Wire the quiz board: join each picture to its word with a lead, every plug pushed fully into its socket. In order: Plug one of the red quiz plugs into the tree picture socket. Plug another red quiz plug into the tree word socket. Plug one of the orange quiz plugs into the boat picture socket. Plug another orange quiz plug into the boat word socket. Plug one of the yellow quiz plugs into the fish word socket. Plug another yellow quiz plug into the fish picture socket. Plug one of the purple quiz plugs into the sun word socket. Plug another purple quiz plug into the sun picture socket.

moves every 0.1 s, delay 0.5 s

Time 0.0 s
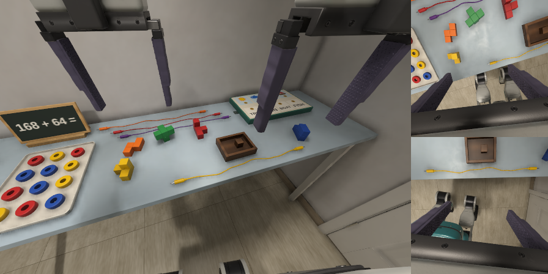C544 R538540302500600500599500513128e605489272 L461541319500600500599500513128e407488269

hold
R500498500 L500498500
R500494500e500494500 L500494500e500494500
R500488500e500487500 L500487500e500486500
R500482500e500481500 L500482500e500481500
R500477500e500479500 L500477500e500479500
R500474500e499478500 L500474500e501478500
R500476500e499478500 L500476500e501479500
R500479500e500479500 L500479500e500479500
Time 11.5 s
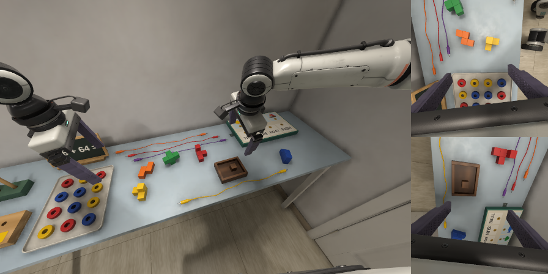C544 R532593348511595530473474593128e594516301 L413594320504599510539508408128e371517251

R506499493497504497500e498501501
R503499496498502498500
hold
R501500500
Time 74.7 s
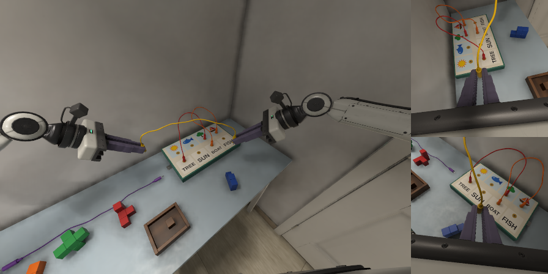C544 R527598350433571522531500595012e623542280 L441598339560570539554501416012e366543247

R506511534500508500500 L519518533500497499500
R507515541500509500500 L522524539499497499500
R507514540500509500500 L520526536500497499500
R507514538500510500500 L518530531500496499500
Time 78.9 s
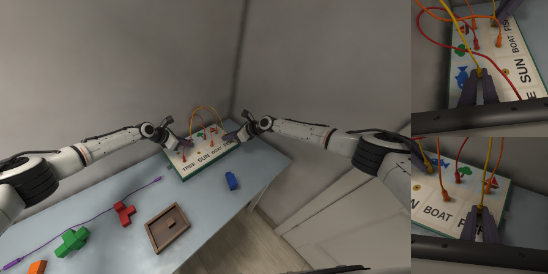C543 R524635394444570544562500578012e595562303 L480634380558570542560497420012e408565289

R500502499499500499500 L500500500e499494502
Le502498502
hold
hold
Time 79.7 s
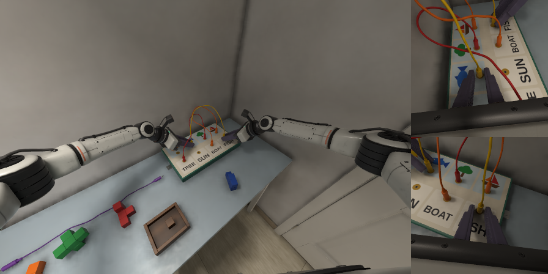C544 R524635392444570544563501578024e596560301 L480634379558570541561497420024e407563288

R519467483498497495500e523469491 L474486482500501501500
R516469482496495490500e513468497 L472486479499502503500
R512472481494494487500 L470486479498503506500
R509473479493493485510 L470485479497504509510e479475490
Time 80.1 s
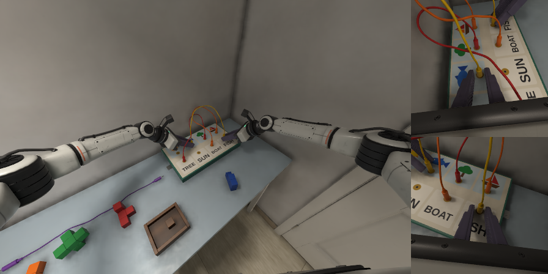C544 R525634392444571544562501578024e596560301 L480633378558571541560497420024e407563288

R507476476494493484500 L470483479497505511500e483473492
R506481472494493484500 L471482480497505511500e485475491
R505486470494493484500 L472481481497505511500
R505488469494492484500 L474478482497505511500
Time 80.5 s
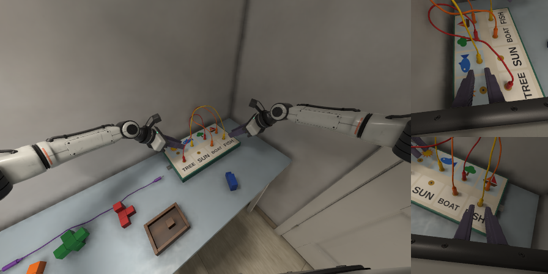C544 R532620385450577539558497581024e605548298 L468628370556573540559499420024e395558282

R506490468493493484500 L475477482496505511500
R506491467493493485500 L474477482496505511500
R505492467494493485500e490483504 L471481481497504511500
R505492468494493484500e487482505 L469486480497504511500
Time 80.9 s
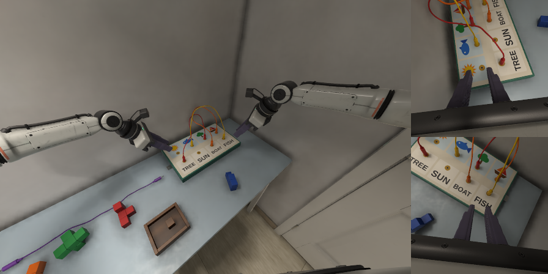C544 R536610373466590527549492587031e606536298 L454620362546582534554505416034e386547278

R505492467494493484500e485484506 L468489479497505511500
R505493467493493484500 L467490478496505511500
R505494467493493485500 L466491477496505511500e492488487
R504494467494493485500 L466492478497505511500e492488486
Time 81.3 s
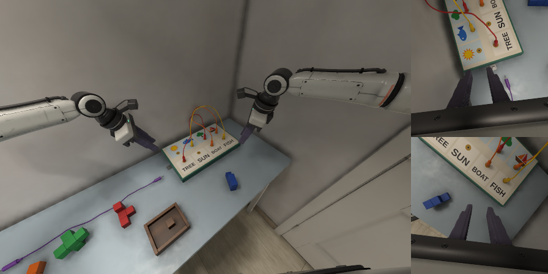C544 R538606359486598516537490592034e603529299 L443609353533590527546509412034e381538273

R504494467494493484500 L467492478497505512500
R504494470494494485500 L469493479497504511500
R503497482496496491500 L480496487498503507500
hold
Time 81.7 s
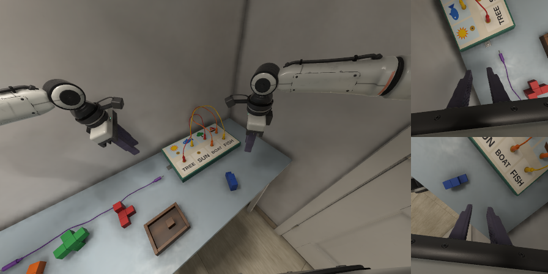C544 R540602345510599507524491597034e598522301 L428604344519596521538512408034e377532267

L500500500499500500500
hold
R499500500
hold
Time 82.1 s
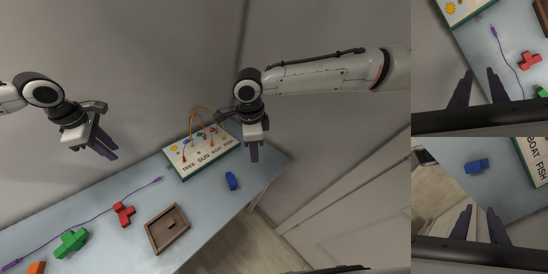C544 R542600331531595501513495599034e590517304 L414601335505599516530514406034e373528260

R500500500
B500500503
B501500511
B502500524
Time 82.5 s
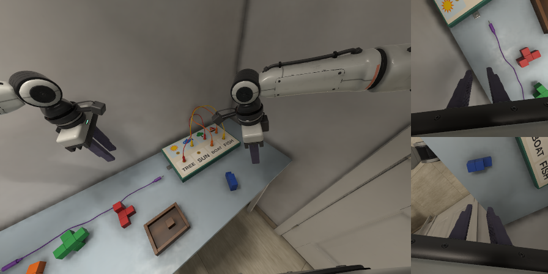C544 R542600331531595500513496599034e589517304 L414601334504599515529513405034e372528259

B504500536
R499500500 L499501500 B506500547
R499500501 L499501500 B507500556
R499500501 B507501564
L499500499 B508501569
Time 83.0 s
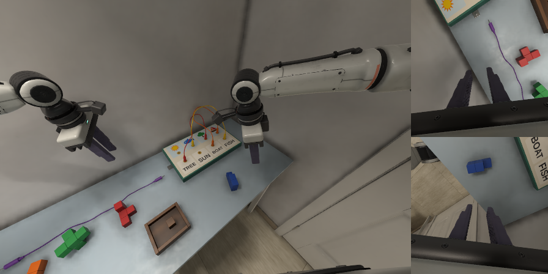C544 R542600331531595500513496599034e589517304 L414601334504599515529513405034e372528260

B509501573
R499500500 B509500575
B508500574
B508501571
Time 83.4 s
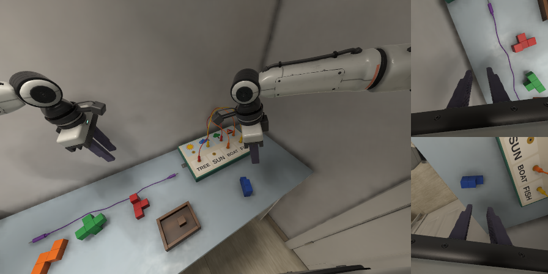C544 R542600331531595500513496599034e589517304 L413601334504599515529513405034e372528259

B508501566
B507500560
R501500500 B506500551
L501499500 B505500541
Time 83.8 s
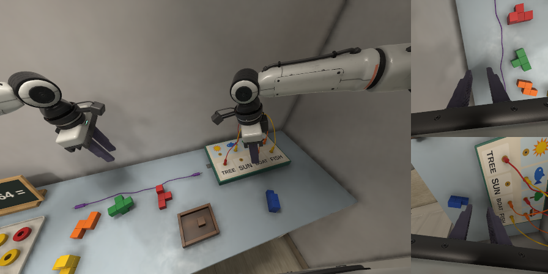C544 R542600331531595500513496599034e589517304 L413601334505599515529513405034e372528259

R501500500 B503500529
L501500501 B502500517
R502500499
hold
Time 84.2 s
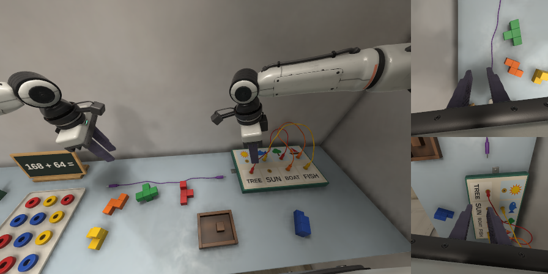C544 R542600331532595500513496599034e589517304 L413601334505599515529513405034e372528259

hold
L500500500
hold
hold
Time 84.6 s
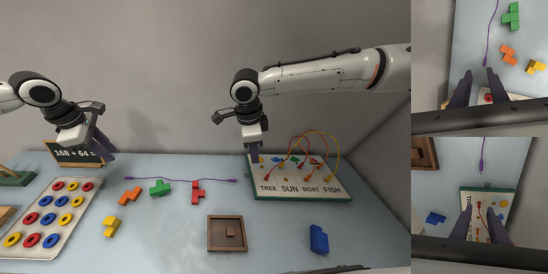C544 R542600331532595500513496599034e589517304 L414601334505599515529513405034e372528259

R490516501499499493500 L499508500500500501500
R480532502498498486500 L498517500499501502500
R477538502497497484500 L496522501499501502500
R480539502497497484500 L496521501499500502500
R485540501498497484500e441532509 L498519500499500503500
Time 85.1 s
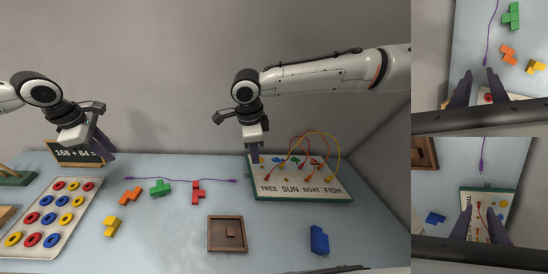C544 R542600331531595500513496599034e589517304 L414601334505599515529513405034e372528260

R488541501498497485500e445536503 L498519500500501503500
R491538501498497486500e453536498 L497520500500501503500
R495533500498498488500e461535494 L498518500
R498519500 L499511500500500501500
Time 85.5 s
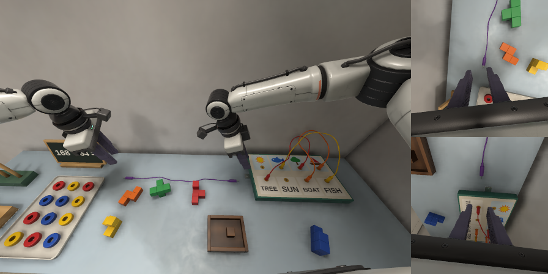C544 R536611331547588498509497600034e571523311 L413607334502599514528513405034e373530261

R500506500500499499500
hold
hold
R499510500501500500488
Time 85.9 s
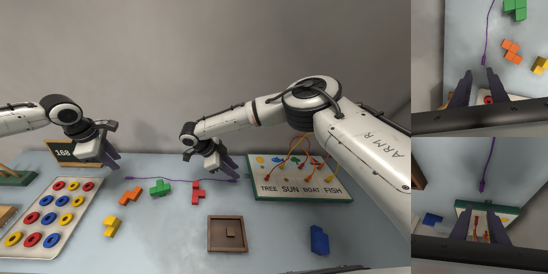C544 R530628332567575497505500600034e546539313 L412616335498599513526513404034e374533263

R499519499
R500520499500500500500
R500516500
R500512500
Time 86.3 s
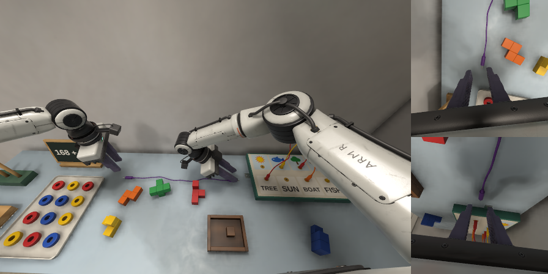C544 R530633332571571497504501600034e541544312 L411618335497599513526514404034e374534264

R500508500
R500504500
hold
R500503500
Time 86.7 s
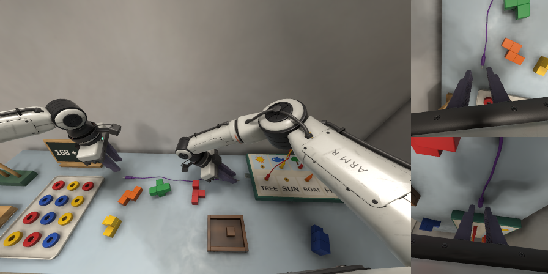C544 R530639331571570497504500600022e540549311 L411618335497599513526514404034e374534264

R500503500500500501479
hold
hold
hold
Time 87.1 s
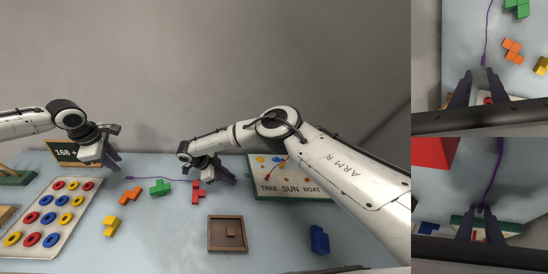C544 R529642332571570497504500600022e539551311 L411618335497599513526514404034e374534264

hold
hold
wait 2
R500495500500501506500 L500505501497502507500e510495514
R500486500502501513500 L500510501495504514500
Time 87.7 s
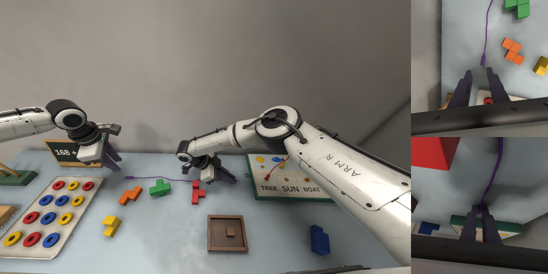C544 R529642332571570497504500600012e539551311 L411618335497599513526514404034e374534264

R500483501503502516500 L501510502496505517500
R499485499502503517500e540473506 L501510500496505517500
R497486499502503517500e539476502 L500511500495504517500
R496487500503503517500 L500511501495504517500
R496488500502503517500 L501511501496505517500
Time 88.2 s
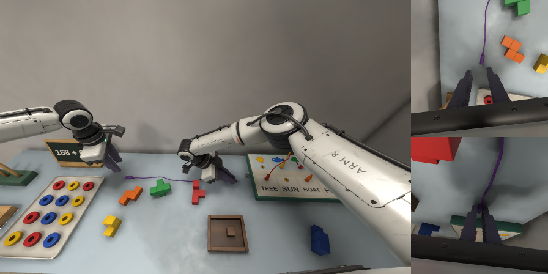C544 R529641331566575498505499600012e541550312 L411620335490599511523513404034e376533266

R494487500502503517500 L501511501496505516500
R493488500503502517500 L501511501495505516500
R493489500503502517500 L501511501495505516500
R493490500503503517500 L501511500496505517500
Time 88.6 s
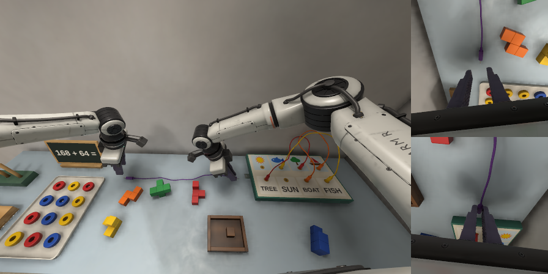C544 R528634331545589500509496600012e559538314 L411625335466594505513510401034e387533278

R492490500503503516500 L501511500496504516500
R495494500501501510500 L501506501498503509500
L501502501
L500500500500500500500
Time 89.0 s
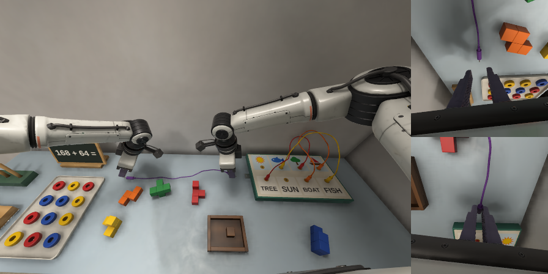C544 R526629331520598503514494599012e577532312 L412630335444583502503505400034e400537288

R500500500500500500500
hold
hold
hold
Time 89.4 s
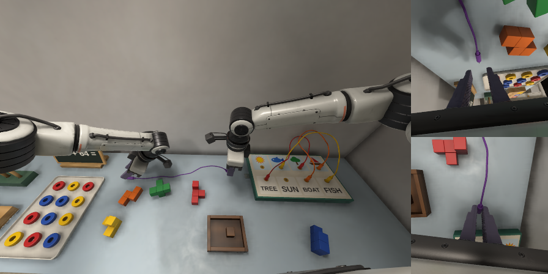C544 R523625331501600505517495598012e590532307 L412633336430571502498501400034e412543294

L502511500500501500488e506503502
L505520500500502500500
L504521500
L501517500e503516500
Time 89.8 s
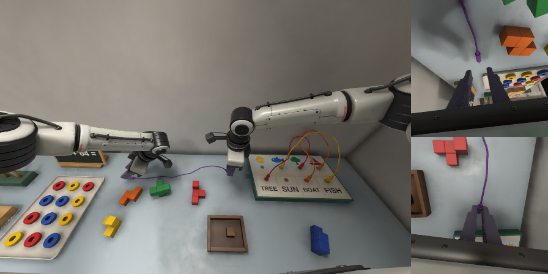C544 R523625331501600505517495598012e590532307 L412633336430571502498501400034e412543294

Re499496500 L500512500e497515497
L500508500e498511498
L499504500e499505499
hold
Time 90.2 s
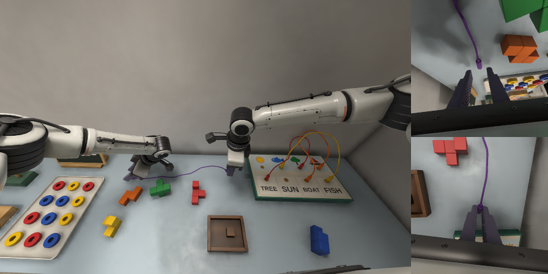C544 R523626331501600505517495598012e590532307 L413639336430571503496501400032e414545295

hold
L500503500500500499478
hold
hold
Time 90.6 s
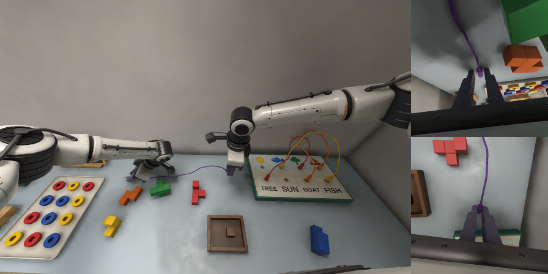C544 R523625331501600505517495598012e590531307 L413643336429571503496501400022e415551294

hold
hold
hold
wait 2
R500494501501501503500 L499489502503499494500
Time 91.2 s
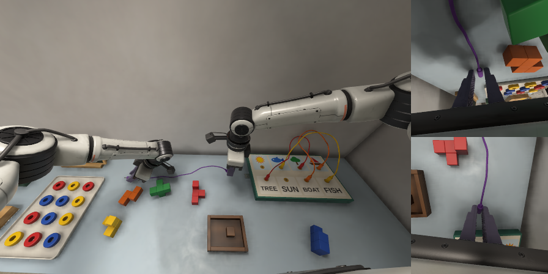C544 R523625331501600505517495598012e590531307 L413643335429571502497500400018e415551294

R500488502501501507500 L499477501504497489500
R500485501501501509500 L499472499504495485500
R501485501502501509500 L501475499504495484500
R500486503502501508500 L501478500504495483500
